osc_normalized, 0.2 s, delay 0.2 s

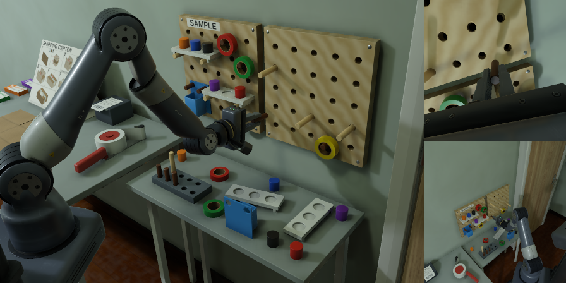R 483 -460 244, 83 -54 -13, -12 6 -99, 15. Camera -618 -588 793, 85 20 -48, 19 -98 -8

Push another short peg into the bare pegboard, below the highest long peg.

[-0.001, -0.019, 0.018, -0.020, -0.028, 0.001, 1.00]
